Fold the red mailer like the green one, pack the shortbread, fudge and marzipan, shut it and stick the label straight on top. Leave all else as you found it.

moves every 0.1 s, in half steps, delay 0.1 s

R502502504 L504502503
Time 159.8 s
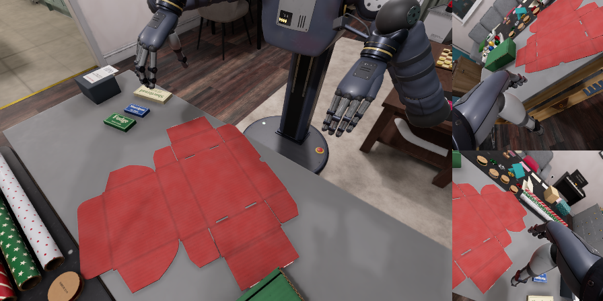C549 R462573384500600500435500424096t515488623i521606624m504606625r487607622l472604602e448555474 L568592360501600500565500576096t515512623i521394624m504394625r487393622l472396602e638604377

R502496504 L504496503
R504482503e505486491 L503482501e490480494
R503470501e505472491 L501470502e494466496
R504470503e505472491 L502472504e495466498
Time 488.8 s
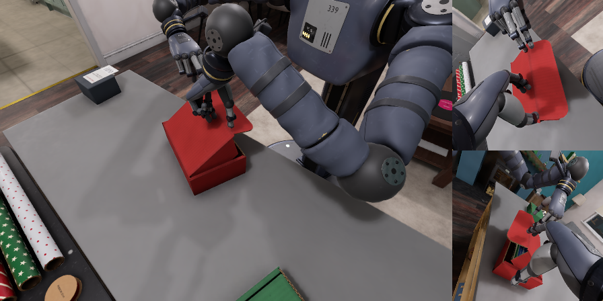C549 R475587400515594469543466416096t515488623i524604625m506607625r490540566l479540560e479559511 L495586354520597484575475439050t515484624i523419625m506418625r490460566l479461560e559574306

R418518482503498495500 L502504513500464500500t502469493i499516498m500516497r500500497
R415528460503498495500e459520411 L503506511501464503500t499509501i501499500m500499501r500500502l500500501
R414532452502498497500e461518401 L503506511501464503500i501492501r500500502
R429532447502498497500e466520392 L503506511501464503500i502488502e498496499
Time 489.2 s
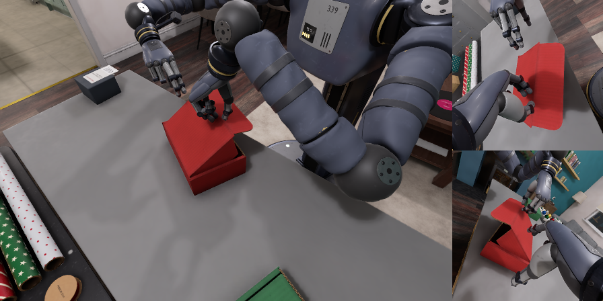C549 R456592393520594471543465416096t515488623i524606624m506607626r490540566l479539560e472563497 L495587357522597490589476462035t515476624i523426625m506425625r490460565l479461559e558575307

R446534441502500497500e471520391 L502506513502464504500t500508501i501492501e502482492
R470536429e478518390 L503504511501464505500e500484493
R490540418e485518391 L504504509501464505500
R504540414 L504504509501464505500
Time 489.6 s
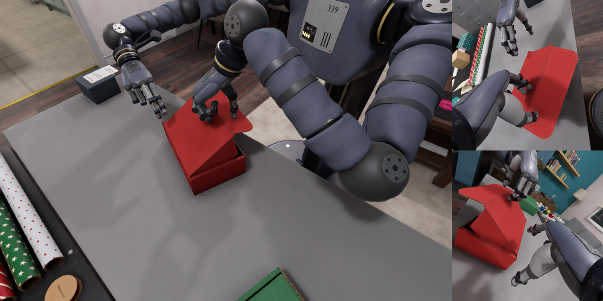C549 R448600377522594472542465416096t515488623i524606624m506607626r490540566l479540560e468566478 L495588359520598497597480488048t515484625i524419626m506422625r490460566l478461559e559572305

R511540418 L503504511500464507500i500501500e495494501
R519544428 L505506512499466509500e498484496
R526544439 L506506510499466509500i500502500e495490501
R533544447 L506506510498466511500e492490502
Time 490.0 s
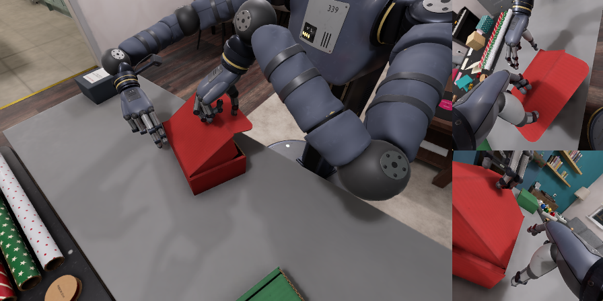C549 R451610361522594473542466416096t515488623i524606624m506607626r490540566l479540560e469570463 L495588361514599502598486514048t515484625i524419626m506422625r490460566l478461559e558570305

R532542456 L503506511498470511500i500502499e490482501
R521526475 L503504506499482506500i500502499e496488500
R508508493500500500500 L502502504499494502500
Li500501500
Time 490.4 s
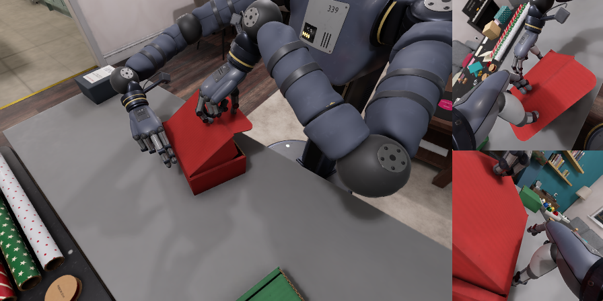C549 R455615354522594473542466416096t515488623i524606624m506607626r490540566l479540560e470573458 L495589362508600503595492529047t515484625i524422625m506422625r490460566l478461559e557568305

hold
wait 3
R504498505 Li499500501
hold
hold
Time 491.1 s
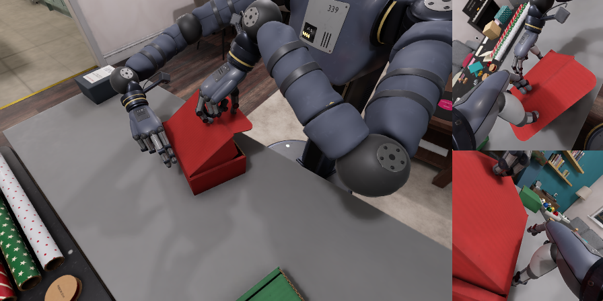C549 R455615354522594473542466416096t515488623i524606624m506607626r490540566l479540560e470573458 L495589362508600503595491529047t515484625i524422626m506422625r490460566l478461559e557568305

Li500501500
hold
R505502503 L503504506496500507500
R510504506 L505504515492500521500
R514506508 L507508516491502532500
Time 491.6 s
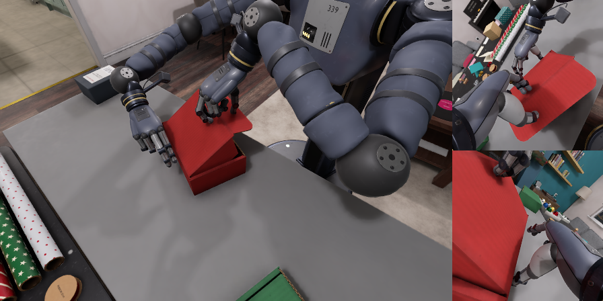C549 R456615355522594473542466416096t515488623i524606624m506607626r490540566l479540560e470574459 L495589363504600501596496529047t515484625i523422626m506422625r490460566l478461559e557568305

R516508509 L505512507489502535500
R513506505500502500500 L502516501489500535500
L498518499491500532500
L497518498493500528500
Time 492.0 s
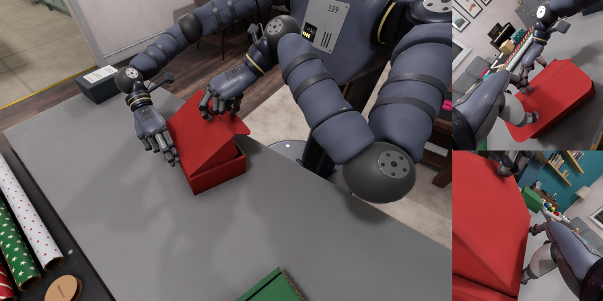C549 R457616356522594472541465416096t515488623i522606624m506607626r490540566l479540560e470574461 L495591364478597493593523527048t514486625i523423626m506422625r490460566l478461559e562573304

Ri502500500 L495516497494500522500t501497500
L493516496496500514500
Ri503500500 L489514496497500510500t502496500
L488514493t502495500
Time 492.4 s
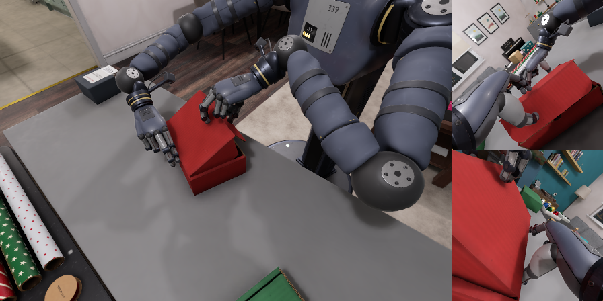C549 R458616356522594472541465416096t515488623i522605624m506607626r490540566l479540560e470574461 L493594363465593490589537526049t514487625i523423626m506422625r490460566l478461559e566577303

L490514494t502494499
Ri503501500 L490516497500498500500e505498496
Ri504501500 L492518498500498496500t501494499
L494514499t501494500
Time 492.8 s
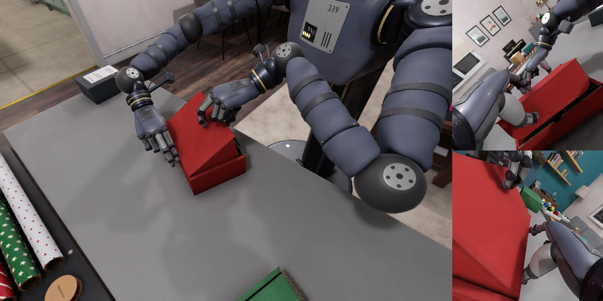C549 R457616356522594472541465416096t515488623i523605624m506607626r490540566l479540560e470574461 L491596362464593490589537526048t515486624i523423626m506422625r490460566l478461559e566577303

Lt501494500
L498506499500500500500
Lt501494500
Lt501494500
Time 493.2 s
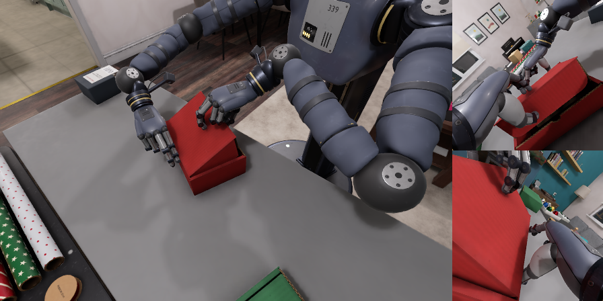C549 R457616356522594472541465415096t515488623i523606624m506607626r490540566l479540560e470574461 L491597362466594490590535526047t515485624i523423626m506422625r490460566l478461559e566577303

Lt501494500
hold
Ri504501500 Li501500499
hold
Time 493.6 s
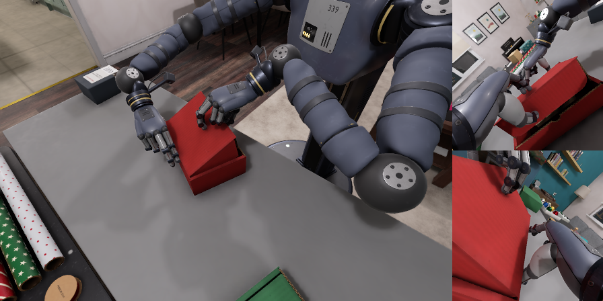C549 R457616356522594472541465415096t515488623i524606624m506607626r490540566l479540560e470574461 L491597362466594490590535526047t515484624i524423625m506422625r490460566l478461559e566577303

Lt500494500
hold
hold
Li499500501
R508502502
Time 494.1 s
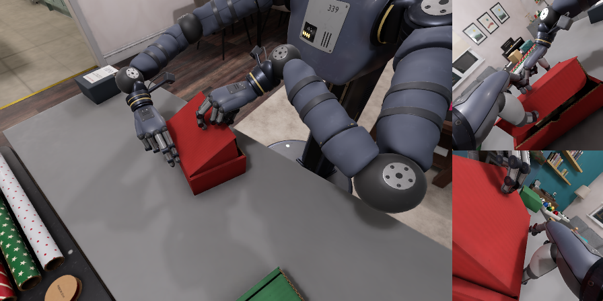C549 R457616356522594472541465415096t515488623i524606624m506607626r490540566l479540560e470574461 L491597362466594490590535526046t515484624i524422625m506422625r490460566l478461559e566577303

Ri503500500
hold
Lt501495500
hold
hold
hold
hold
Ri504500500
hold
Lt501496500
hold
Ri503499500 Lt501496499
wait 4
Ri503499500 Lt500496500i501500499
Ri503498501
Ri503497501
Ri503496501
Ri503495501
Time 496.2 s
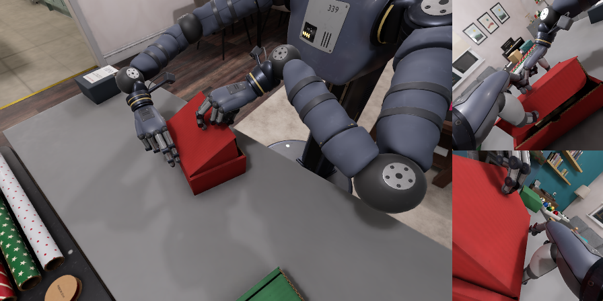C549 R457616355522594472540465415096t515488623i524605624m506607626r490540566l479540560e470574461 L491598362466594490590535526047t515484624i524422625m506422625r490460566l478461559e566577303

Ri503494502 L502510501498498508500i499500501
L507520504495496516500
Ri502493502 L509524505495498513500t500496500
Ri502493502 L509524505497500510500
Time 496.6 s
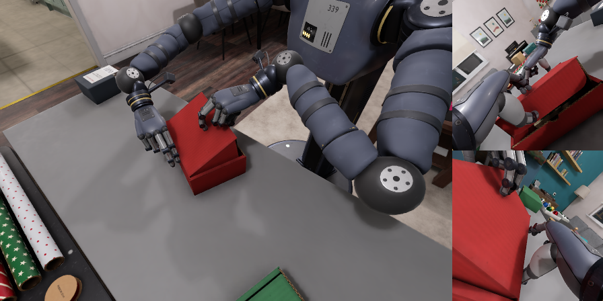C549 R458616355522593472540465415096t515488623i523603625m506607626r490540566l479540560e470574461 L492600363459590488586543526047t515484624i524421626m506422625r490460566l478461559e568580303

Ri502493502 L510520503498500508500i500502500
Ri502493502 L509518505496498507500
L505512503i500503499
Li500504499m500502500
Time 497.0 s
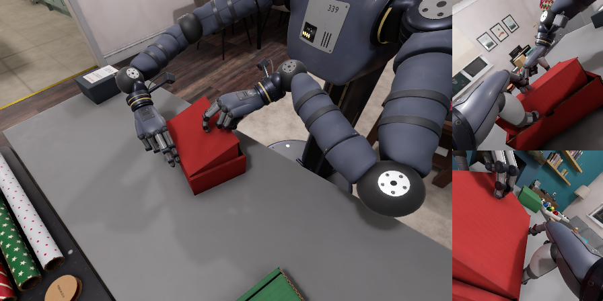C549 R458616355522593472540465415096t515488623i523599626m506607626r490540566l479540560e470574461 L493602363455588486584548526049t515484624i524420626m506420626r490460566l478461559e570583304

Ri503496500 L502504501500500500500m500503499
Ri503497500
Ri503498500 Li500504500
Lm500504500
Li500505500
hold
Ri502497501
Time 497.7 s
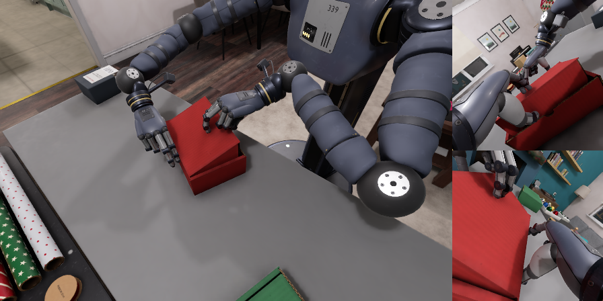C549 R458616355522594472541465415096t515488623i523598626m506607626r490540566l479540560e470574461 L493602363454588486584548526048t515485625i524422625m506422625r490460566l478461559e571583304

Lm500504499
Ri502496501 Li499505499
Lt500494499
Lm500504499
hold
Lt500493500
Lm500505499
hold
Li500504500
Lt500493499
hold
hold
Lt500492499
Li499504500
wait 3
Ri501497501 L501504503503500488500t500498500i500498500m500499500
L500504504507500476500t500503500i500493500m500494500
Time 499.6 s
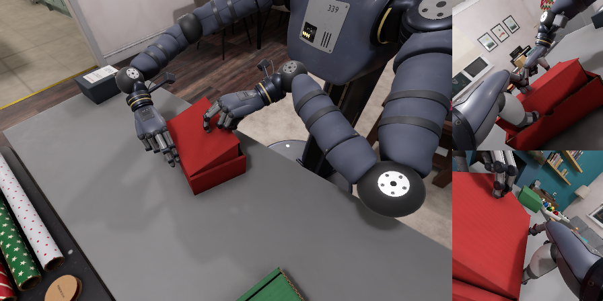C549 R458616355522594472541465415096t515488623i523597626m506607626r490540566l479540560e470574461 L493603363457589487585545527047t515484624i523422626m506422625r490460566l478461559e570583304

L503506506508500475500t500505500i500492500m500492500e480478498
L506510506507500476500t500505500i500493500m500493500
Ri502498500 L510516506505500480500t500506500i500495500m500496500
L512522507504500481500
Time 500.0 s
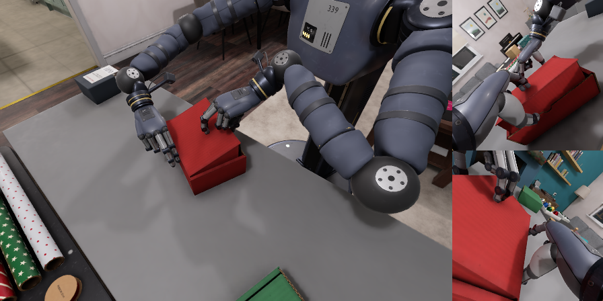C549 R458616355522594472541465416096t515488623i523597627m506607626r490540566l479540560e470574461 L495604364472596492591529529063t515490625i523412625m506412625r490460566l478461559e566580304

Ri503499500 L509526505504500486500
Ri502497501 L507526504503500490500i500501500
L507526504m500503501
Ri502497501 L505524503500502496500i501502500
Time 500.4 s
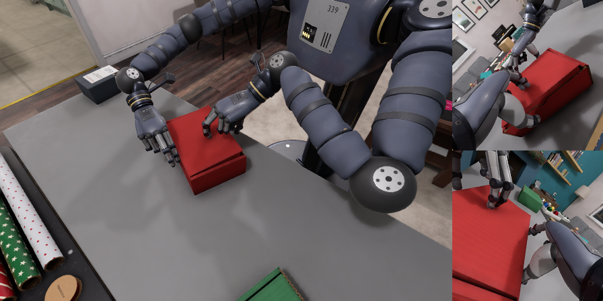C549 R458616355522594472541465416096t515488623i523598626m506607626r490540566l479540560e470574461 L496608365479598494593522529067t515493625i523411625m506409625r490460566l478461559e567582305

Ri502499500 L503520502m500505501
Ri503500500 L503516502i500501500m500506500
L503514502
Lm500507500
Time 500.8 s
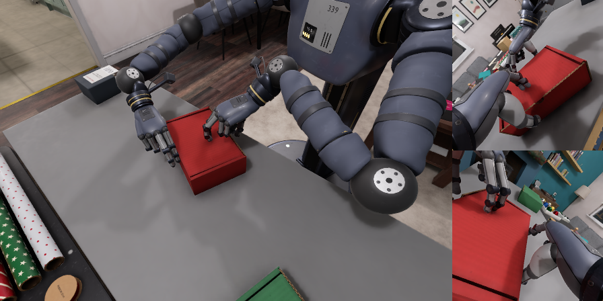C549 R458616355522594472541465415096t515488623i523598626m506607626r490540566l479540560e470574461 L496610365479598493593522528066t515493625i524413625m506411625r490460566l478461559e567582305

hold
R505502503i502500500 Lm500507500
Lm500508500
hold
Ri502500500 Lm500509501
hold
Lm500510500
hold
hold
Lm501510500
Lm501510500
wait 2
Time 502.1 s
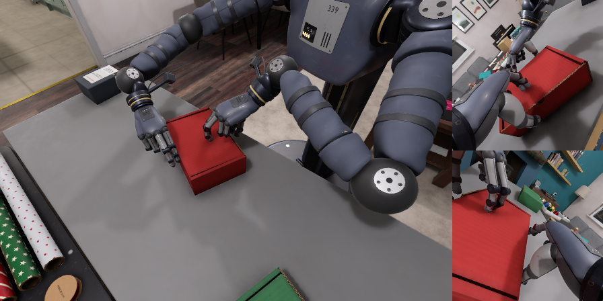C549 R458616356522594472541465416096t515488623i523599626m506607626r490540566l479540560e470574461 L496610365479597493593522528064t515493625i524413625m507415625r490460566l478461559e568582305

hold
Lm499507500
Lm499506500
hold
hold
Ri501500500 Lm500505500
hold
hold
Lm500505500
Lm500504500
hold
hold
hold
Ri502500500 Lm499504501
Lm499503501
hold
hold
Lm500503501
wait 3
Lm500502501
hold
Ri502499500
hold
hold
Ri502498501
hold
hold
Ri502500500 Lm500501501
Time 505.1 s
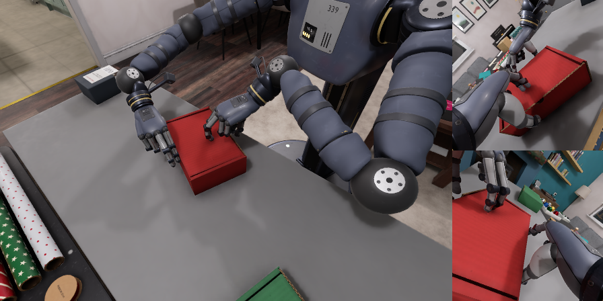C549 R458616356522594472541465416096t515488623i523599626m506607626r490540566l479540560e470574461 L496610365479597493593522528064t515493625i524413625m506414625r490460566l478461559e568582305

hold
Ri502501499
Ri502501499
Ri502501500
Ri502501500
Ri502500500
Ri502499500
Ri502500500
Ri502500500
Ri502499500 Lm500500501
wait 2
Ri502498501
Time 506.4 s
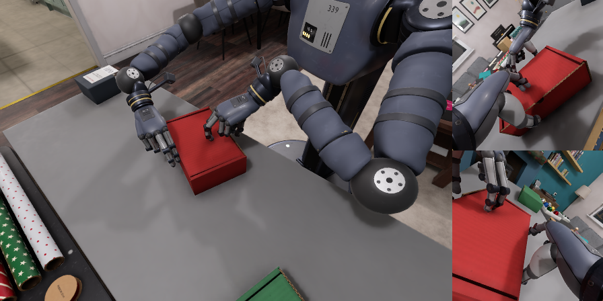C549 R458616356522594472541465416096t515488623i523598626m506607626r490540566l479540560e470574461 L496610365479597493593522528064t515493625i524413625m506414625r490460566l478461559e568582305

hold
Ri502497501
hold
Ri502496501
hold
hold
Ri502498500
hold
hold
Ri501497501
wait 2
Ri502498500
Ri502499500
Ri502500500
R498488511t500512502i501494501m500493500 L502506501t500496500i500505500m500505501
R486454529t500517502i501490500m500488500 L502490501m500505500
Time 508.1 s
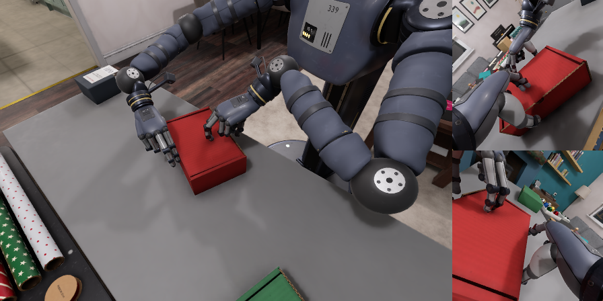C549 R458616356522594472541466416096t515488623i523597626m506606626r490540566l479540560e470574461 L496610365479598493593522528064t515493625i524413625m506414625r490460566l478461559e567582305

R474424545t500515501i501492499m500489500 L502476501t500496500i500505500m500505500
R472412553t500511500i500495499m500489500e486456515 L502464501t500496500i500505500m500506500
R470416556499502502500t500510500i500493499m500489500e487456518 L501466498500504500500t500496500i500505500m500505500
R465430563497506501500t500513500i500490500m500488500e493468528 L500474488500514500500t500496500i500505500m500505500
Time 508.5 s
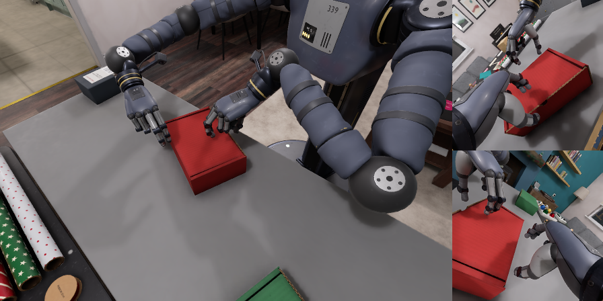C549 R452600365521594472541466416067t515507625i524587626m506591626r490540566l479540560e467565470 L496604365480598494594521528052t515488625i524420626m506421626r490460566l478461559e566579304

R464450574495512501500t500511500i500489500m500488500 L498482480500522500500t500496500i500505500m500506500
R458474589489522503500t500509500i500488500m500488500 L496486472501528503500t500496500i500505500m500506500
R455492601486528504500t500507500i500494500m500488500 L495492469501534503500t500496500i500505500m500506500e563466460
R455500608486532504500t500502500i500495500m500494500 L494494466500536500500t500496500i500505500m500506500
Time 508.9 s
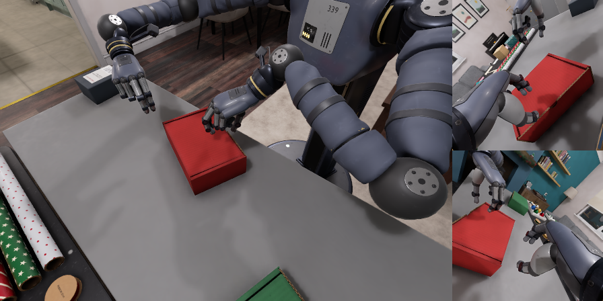C549 R442591382515592464531461413040t515520625i524573626m506576626r490540566l479540560e470564490 L495600360479598498597521510040t515483625i524426626m506428626r490460566l478461559e576573296

R455504608485532503500t500503500m500496500e534506585 L494494466500536500500t500495500i500505500m500506500
R454506607485532503500t500504499i500496499m500498499e538502578 L494492466501536503500t500495500i500505500m500506500
R454504607485534503500t500502500i500500499m500499500e538502566 L495492465501536503500t500495500i500505500m500506500
R455504608485534503500i500501500e539500560 L493494464502536501500t500495500i500506500m500506500
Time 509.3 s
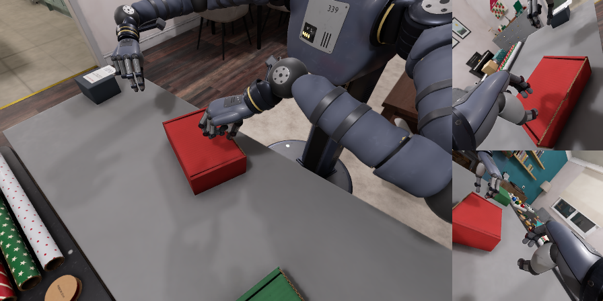C549 R431591405502587452510452413030t515524624i524568625m506570625r490540566l479540560e481563512 L493598352479598504596522483028t515477625i524433626m506435626r490460566l479461559e588565291

R454504607485532505500 L492494465502536501500t500495500i500506500m500506500
R455504606485532505500 L493494468501536503500t500495500i500506500m500506500
R455504606485534503500 L494494466501536503500t500494500i500506500m500506500
R455506608485534503500e532508528 L492494465499536502500t499494500i500506500m500506500
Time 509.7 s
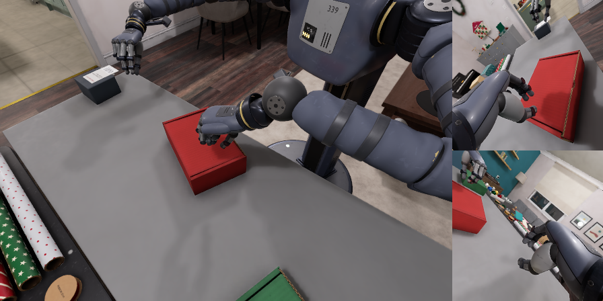C549 R419591429486581443490442419032t515524625i524570626m506570626r490540566l479540560e492560527 L491597344480597510588523458015t516472625i524440626m506443626r490460566l479461559e593560289

R459506610484532504500e531516523 L491494467499536502500t499494500i500506500m500506500
R462510612485532503500e531526518 L493494468500536500500t500494500i500506500
R463508611485532503500e526540511 L496494475502532501500t500494499i500505499m500502499
R462508610485534503500e527566502 L500496488t500494499
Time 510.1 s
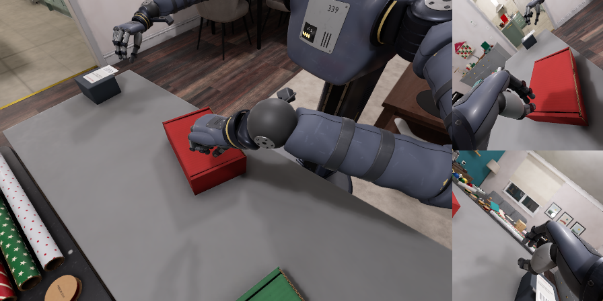C549 R408590452470574440473433431032t515524625i524570626m506570626r490540566l479540560e501561533 L489595337482597515574524436001t515464625i524447626m506449626r490460566l479461559e591561289

R462510605485534503500e524584491 Lt500495500
R465514595486530504500e513586478 Lt500496500
R467522573488526505500e500580465 Lt500499500m500501500
R471542541492518502500e485578450 Lt501490496i499505498m499505497r500500499l500500499
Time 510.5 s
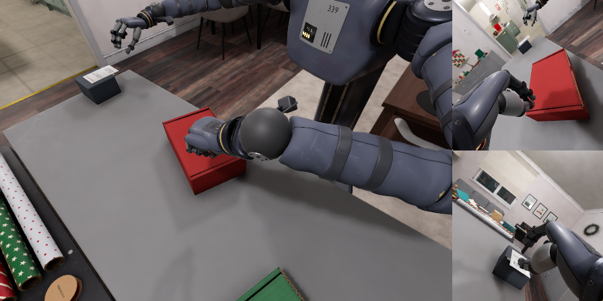C549 R397592473454566441460425447032t515524625i524570626m506570626r490540566l479540560e507578532 L489594336482597517571524433000t515460625i524449625m506449625r490460566l478461559e591561289

R475562511495510501500e473574436 Lt502480491i497511496m499510494r500500497l501500497
R480574491e465568429 Lt503474488i496513495m499513493
R487568483e467548437 Lt502484493i497508497m499508496r500500497l501499497
R497538489e474522462 Lt501493498i499504499m500503499r500500497l501499498
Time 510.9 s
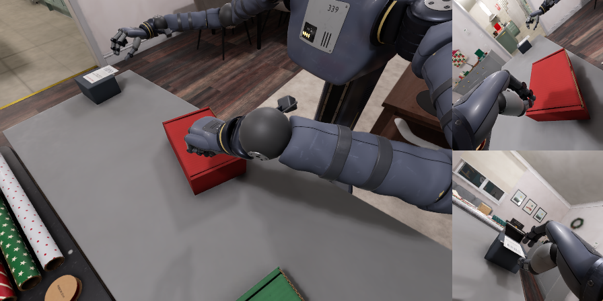C549 R391606475449564442458423452032t515524625i524570626m506570626r490540566l479540560e504592520 L489595336483597517571524433000t515456623i523450625m505452624r490460563l479461556e591561289

Re482504480 Lt500501500i501501500m501499501l500500498
Lr500500497l500500498
Lt500499499r499499498l500499498
Ll500499500
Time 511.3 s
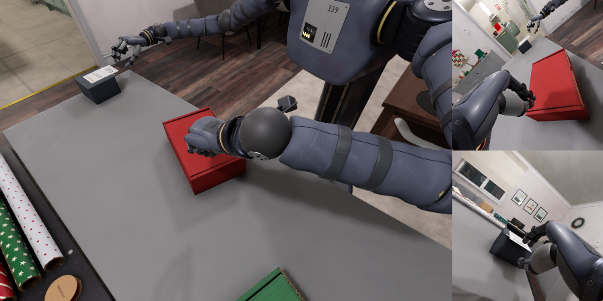C549 R391609474449564442458423452032t515524625i524570626m506570626r490540566l479540560e504592520 L489594336482597517571524433000t515459624i524450626m506450625r491460559l479460554e591561289

Li499501499r500499501
Lt500497499
R505502503
hold
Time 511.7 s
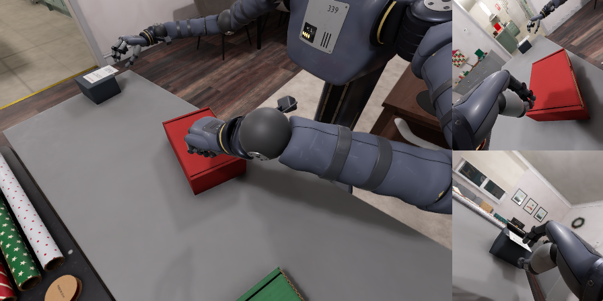C549 R391609474449564442458423452032t515524625i524570626m506570626r490540566l479540560e504592520 L489594336483597517571524433000t515459623i524450625m506450625r490459560l479459554e591561289

Ll500501501
Li499502499m500501499
R504500500t500503500i500497500m500497500
R494500487t500506499m500497499
R479502472500502500500t500503500m500498500 Li500502500
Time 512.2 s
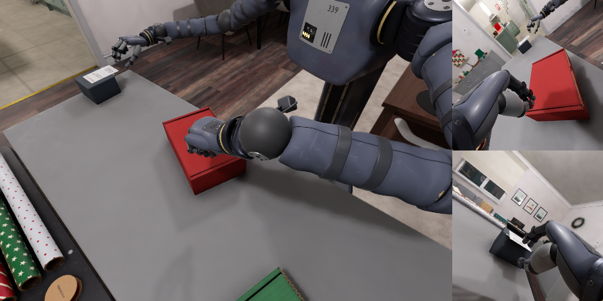C549 R390609473449564442458423452027t515526625i524568626m506568625r490540566l479540560e503592519 L489594336483597517571524433000t515459623i523450625m506451625r490459560l478460555e591561289

R473502463i500499500m500499500
R473502463t500499500m500499500 L502502501
R479500472
R487502479
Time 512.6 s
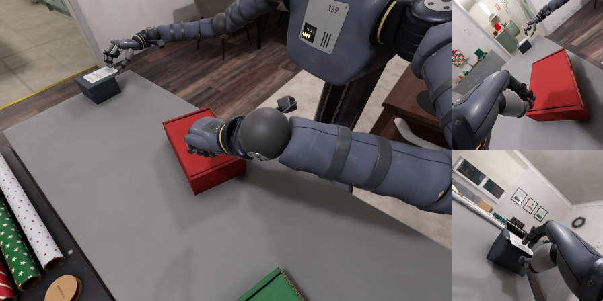C549 R383609466449564443457423452025t515527624i524567626m506567625r490540566l479540560e496593512 L489594336483597517571524433000t515459623i524450626m506451625r490459560l478460555e591561289

R494502490
R499500497
R504500500
hold
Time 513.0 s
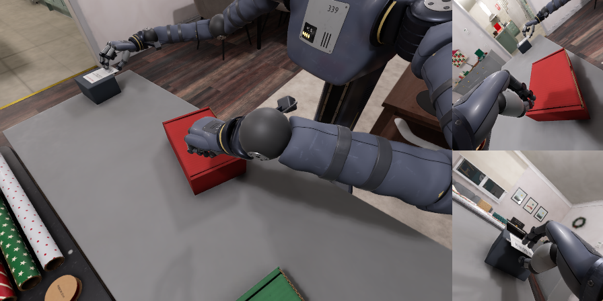C549 R382609464449564443457423452025t515527624i524567626m506567625r490540566l479540560e495593510 L489594336483597517571524433000t515459623i524450626m506451625r490459560l478460555e591561289

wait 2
Rt500505500i500494500m500495500
hold
Ri500494500m500495500
Rt500504500i500494500m500495500
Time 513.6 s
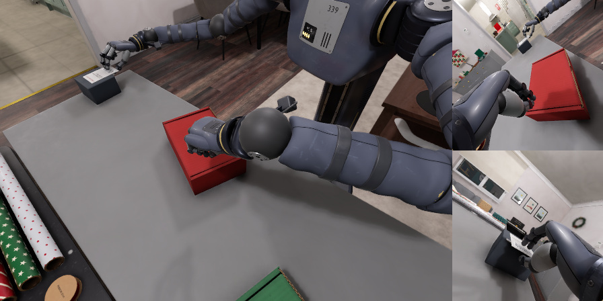C549 R382609464449564443457423452016t515531624i524562626m506563625r490540566l479540560e495593510 L489595336483597517571524433000t515459623i524450626m506451625r490459560l478460555e591561289

Rt500504500i500494500m500495500
Rt500504500i500494500m500495500
Rt500504500i500494500m500495500
Rt500505500i500499499m500495500
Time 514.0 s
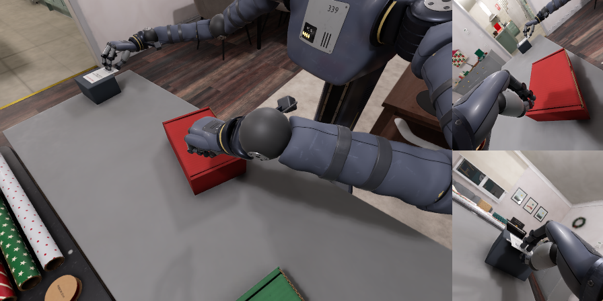C549 R382609464449564443457423452007t515534625i524556626m506557626r490540566l479540560e495593510 L489594336483597517571524433000t515459623i524450626m506451625r490459560l478460555e591561289

Rt500506500m500500499
Rt500507498i499494498m500496498
Rt501508497i499493499m500495497r500501498l500500498
Rt501508497i498491498m499493497r500500497
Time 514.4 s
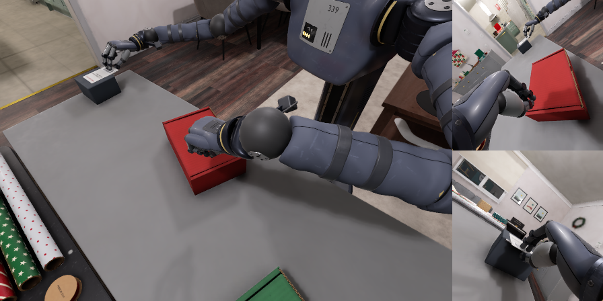C549 R382609464449564443457423453004t515537625i524555626m507557626r490540566l479540560e495593511 L489594336483597517571524433000t515459623i524450626m506451625r490459560l478460555e591561289

Rr500500497l500500497
Rr500500497
Rt501509497m500495498l501501498
Rt501510496i498492497r500501498l501501498
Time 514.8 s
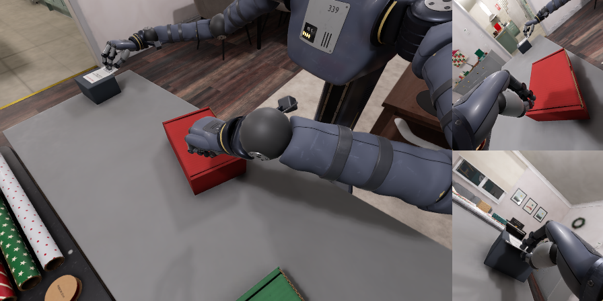C549 R382608464448563442458423453001t515538624i524553626m506554625r490540562l478540556e495593511 L489594336482597517571524433000t515459623i524450626m506451625r490459560l478460555e591561289

Rt501511496m500494498r500501498
Ri498491496m500493497l500500498
Rt501511496i498490496r500501498
Rt501512496m499492497
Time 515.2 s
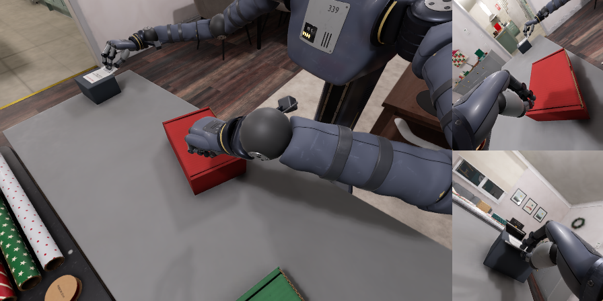C549 R382608464448563442458422453000t515539623i524553626m507554625r490541560l479541554e495593510 L489594336482597517571524433000t515459623i524450626m506451625r490459560l478460555e591561289

Rt501514495i497490496m499492496l500500499
hold
R505508503t502515494i497489495m499491495r500501498l500501499
R507496504t502516494i497488495l500501499
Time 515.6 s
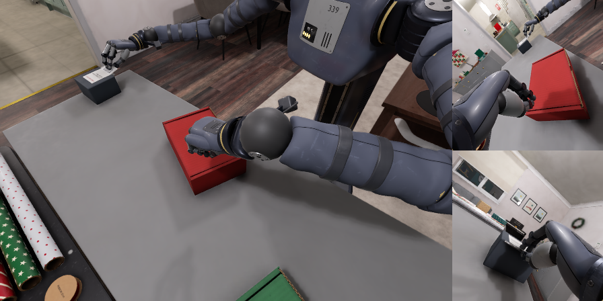C549 R382608464448563442458422453000t515540623i524553626m506554625r490542559l478541553e495593511 L489594336482597517571524433000t515459623i524450626m506451625r490459560l478460555e591561289

R511482509
R518470517t502517493i496487495r499500499l500500499
R523456525e500474523 L504498505
R524446526
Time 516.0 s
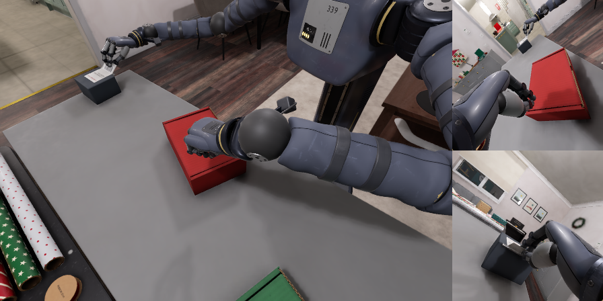C549 R383603466449564443457423452000t515541623i524551625m505552624r490543557l478541552e498589516 L489595336483597517571524433000t515459623i524450626m506451625r490459560l478460555e591561289

R526442522 L502502501
R528440519
R536446505500502500500
R554460476499504502500
